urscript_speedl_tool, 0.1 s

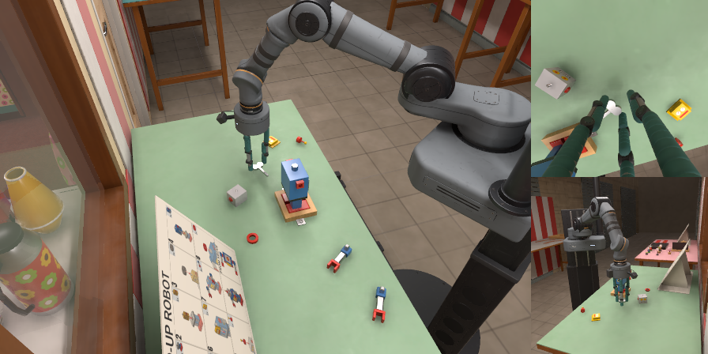R -56 832 908, 0 100 1, -59 -1 81, 43. Base. Camera 881, -2 71 71, 100 3 0

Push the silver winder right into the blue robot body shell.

speedl(in_tool([-0.027, -0.031, -0.030, -0.11, 0.35, 0.01]), a=5)
rq_move(246)
set_base([0.000, 0.000, 0.00])
